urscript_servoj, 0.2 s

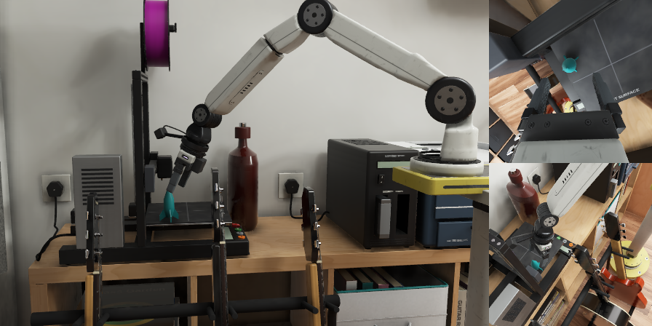R joints 31 52 81 12 23 161, 642 -308 178, 39 -15 -91, -37 -93 -1, 68. Camera 647 877 406, -14 -98 -15, -99 14 0
servoj([0.5481, 0.9097, 1.4184, 0.2021, 0.3944, 2.8030])
rq_move(0)

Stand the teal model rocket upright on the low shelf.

servoj([0.5452, 0.9213, 1.4065, 0.2010, 0.3925, 2.8066])
